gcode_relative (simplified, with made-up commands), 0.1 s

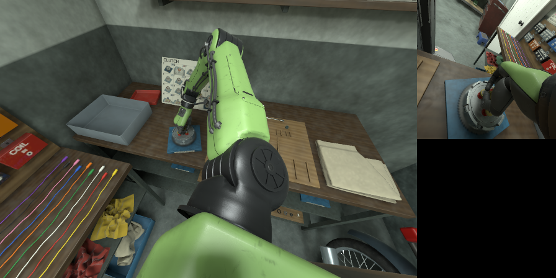R 394 -471 94, 1 -4 -100, 20 98 -3, 0, tips 17 35 106, 19 55 109, 6 45 64, -10 43 57. Base. Head -66 52. Camera 80 -69 661, 25 -56 -79, -91 -41 0

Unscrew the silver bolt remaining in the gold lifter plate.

G91 G1 X0.0 Y0.0 Z0.0 A0.0 B0.0 C0.0 S0.6
M100 (thumb) -0.6 -5.5 2.5
M100 (index) -0.9 7.0 3.0
M100 (middle) 0.0 0.0 1.8
M100 (ring) 0.0 -0.6 1.3
